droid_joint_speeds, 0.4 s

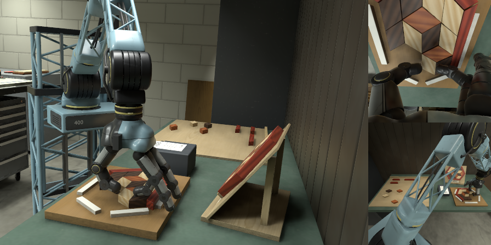R joints 7 41 -11 86 9 53 -59, 793 -176 43, 0 1 -100, 78 62 0, 30, tips 0 -29 158, 30 109 169, 0 24 160, -30 109 169. Torso joints 454. Base. Camera 1388 -508 361, -76 62 -21, 62 78 6

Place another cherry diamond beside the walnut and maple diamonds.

[0.00, -0.02, 0.00, 0.01, 0.00, 0.01, 0.00, 0.77, 0.000, 0.000, 0.000, 0.000, 0.005, -0.002, 0.000, 0.000, 0.000, 0.000, 0.005, -0.003, 0.000, 0.000, 0.000, 0.000]
